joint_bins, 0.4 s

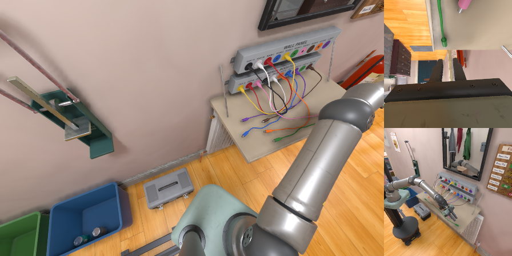R joints -4 64 -42 52 52 28 -18, 872 -209 955, 70 -26 -67, 35 94 0, 21. Torso joints 479. Camera -12 190 1475, 42 31 -85, 59 -81 0

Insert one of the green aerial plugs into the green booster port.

130 131 126 124 127 129 133 51 128
